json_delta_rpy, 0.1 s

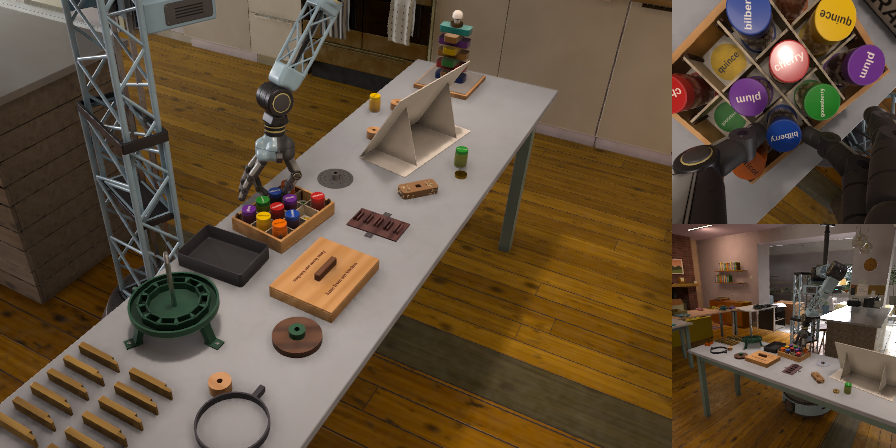R 207 -316 74, -11 -10 -99, -87 48 5, 39, tips 0 -32 176, 30 99 175, 0 30 178, -30 95 176. Base. Camera -703 -1763 1194, 50 63 -59, 79 -61 1

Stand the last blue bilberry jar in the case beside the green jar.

{"arm": {"position": {"x": 0.0, "y": 0.0, "z": 4.8}, "rotation": {"roll": -0.1, "pitch": -0.2, "yaw": -0.2}, "grip": 0.27, "thumb": {"thumb_x": 0.0, "thumb_y": -1.3, "thumb_z": 0.1}, "middle": {"middle_x": 0.0, "middle_y": 2.8, "middle_z": 0.2}}}
